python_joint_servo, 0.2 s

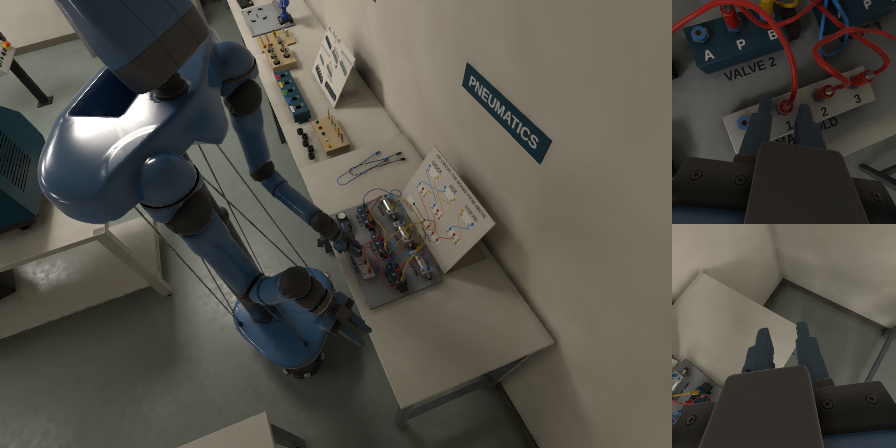R joints 20 5 140 0 -95 0, 505 -372 1217, 72 -26 -65, -34 -94 0, 26. L joints -34 -15 98 -23 -54 42, 417 76 859, 57 0 -82, 0 -100 0, 26. Torso joints 816. Base. Camera 576 -658 2134, -17 55 -82, 98 16 -10
right.servo_j([0.356, 0.091, 2.442, 0.005, -1.664, -0.002])
right.gripper.move(0.026)
left.servo_j([-0.586, -0.265, 1.705, -0.397, -0.949, 0.734])
left.gripper.move(0.026)
torso.move(0.816)
base.move(0.000, 0.000, 0.000)

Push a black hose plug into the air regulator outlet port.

right.servo_j([0.356, 0.089, 2.445, 0.005, -1.665, -0.002])
left.servo_j([-0.606, -0.306, 1.825, -0.390, -1.026, 0.742])
